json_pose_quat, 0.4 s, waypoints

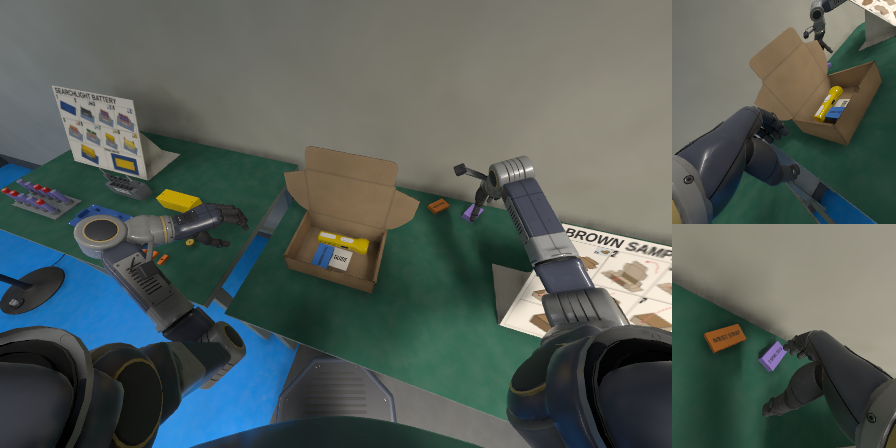R 588 -456 103, -8 -7 -99, 84 -54 -3, 91, tips 15 -6 125, 21 100 126, 4 99 125, -13 100 122, -28 99 105. L 440 263 165, 25 -34 -91, -54 72 -42, 50, tips 15 -14 125, 21 -79 125, 4 -79 125, -12 -80 122, -27 -82 109. Base. Head 0 53. Camera 108 -1 646, 61 0 -80, 0 -100 0
{"right": {"position": [0.588, -0.456, 0.103], "rotation": [0.011, 0.878, 0.477, -0.050], "gripper": 0.091, "thumb": [0.015, -0.006, 0.125], "index": [0.021, 0.100, 0.126], "middle": [0.004, 0.099, 0.125], "ring": [-0.013, 0.100, 0.122], "little": [-0.028, 0.099, 0.105]}, "left": {"position": [0.440, 0.263, 0.165], "rotation": [0.068, -0.309, 0.926, -0.206], "gripper": 0.050, "thumb": [0.015, -0.014, 0.125], "index": [0.021, -0.079, 0.125], "middle": [0.004, -0.079, 0.125], "ring": [-0.012, -0.080, 0.122], "little": [-0.027, -0.082, 0.109]}, "base": [0.000, 0.000, 0.000], "head": [-0.002, 0.918]}

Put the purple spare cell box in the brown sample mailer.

{"right": {"position": [0.636, -0.512, 0.060], "rotation": [0.023, 0.929, 0.364, -0.065], "thumb": [0.015, -0.006, 0.124], "ring": [-0.013, 0.099, 0.122], "little": [-0.028, 0.100, 0.104]}, "left": {"position": [0.440, 0.264, 0.164], "rotation": [0.068, -0.309, 0.926, -0.207], "thumb": [0.015, -0.015, 0.124], "middle": [0.004, -0.080, 0.125]}, "head": [-0.004, 0.918]}
